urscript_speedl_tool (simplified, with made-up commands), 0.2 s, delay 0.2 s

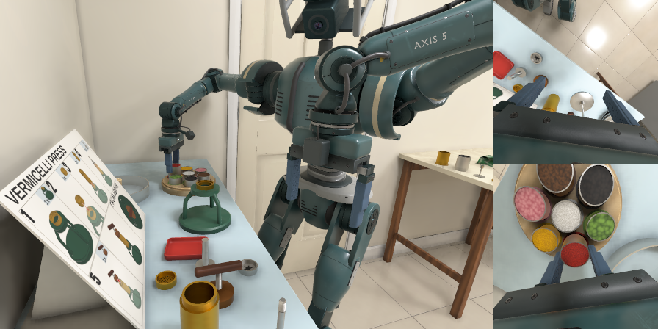R -264 351 1019, 0 100 0, -21 0 -98, 47. L 130 202 425, 0 100 0, 68 0 -74, 110. Base. Camera 417, 1 31 95, 100 -4 0

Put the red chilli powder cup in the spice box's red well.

right: speedl(in_tool([-0.002, 0.000, 0.042, 0.01, -0.01, 0.01]), a=5)
right: rq_move(168)
left: speedl(in_tool([0.000, 0.000, 0.000, 0.00, 0.00, 0.00]), a=5)
left: rq_move(0)
set_base([0.000, 0.000, 0.00])
